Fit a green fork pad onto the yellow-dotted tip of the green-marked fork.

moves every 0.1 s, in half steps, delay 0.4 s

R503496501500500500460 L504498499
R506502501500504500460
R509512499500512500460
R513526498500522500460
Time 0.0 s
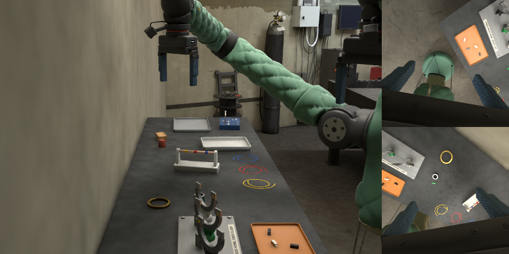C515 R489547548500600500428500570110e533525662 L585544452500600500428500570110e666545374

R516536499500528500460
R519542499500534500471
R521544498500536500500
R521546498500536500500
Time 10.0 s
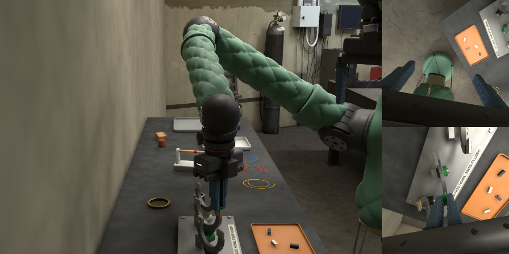C515 R514606472500600500578500562009e509514593 L585544452500600500428500570110e666544375

hold
R503504501
R503500501
R503498501
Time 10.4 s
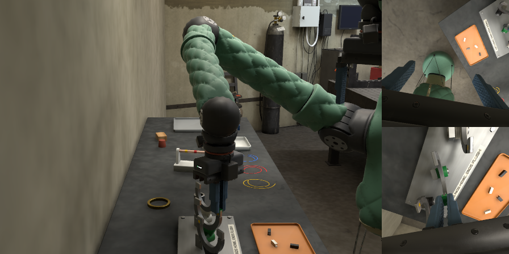C515 R514608472500600500578500562009e509514592 L585544452500600500428500570110e666544375

R503496501
hold
hold
R502496499500500500516
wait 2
R503496501
R503486501
R503470501
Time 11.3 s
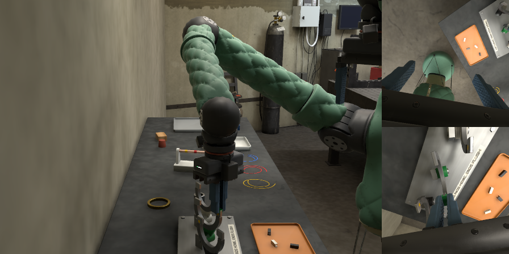C515 R514608472500600500578500562011e509514593 L585544452500600500428500570110e666544375

R503452501498500501536
R503436501e504492499
R504428502e506490498
R503428501e508486494
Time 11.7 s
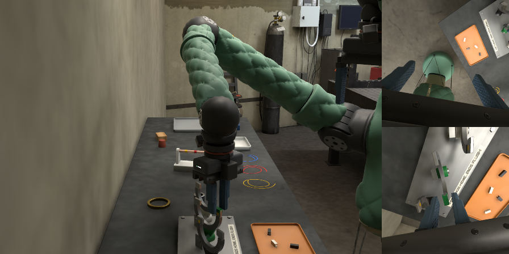C515 R514607472500600500578500562024e509514593 L585544452500600500428500570110e666544375

R504438499e507488493
R504452499
R503472501
R503486501
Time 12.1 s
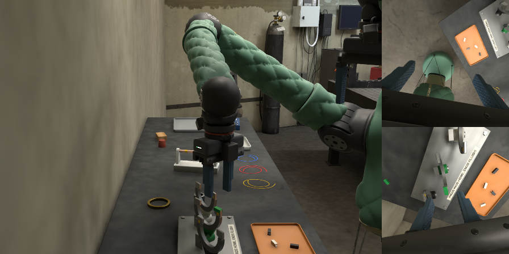C515 R514595472500600500578500562056e511511596 L585544452500600500428500570110e666544375

hold
hold
hold
hold
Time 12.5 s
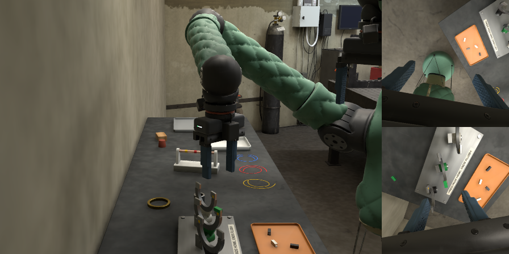C515 R514586472500600499578500562060e513508597 L585544452500600500428500570110e666544375

hold
hold
hold
hold
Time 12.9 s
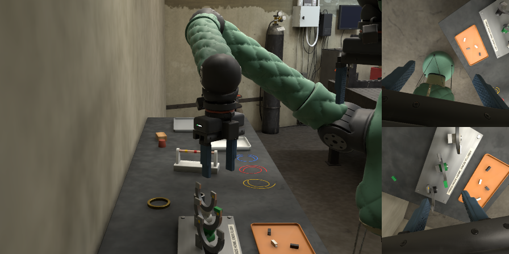C515 R514585472500600500578500562060e513508597 L585544452500600500428500570110e666544375

hold
hold
hold
hold
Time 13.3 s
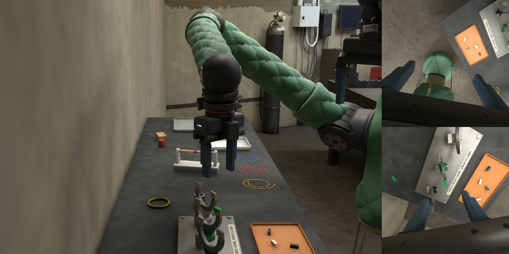C515 R514585472500600500578500562060e513508597 L585544452500600500428500570110e666544375

done
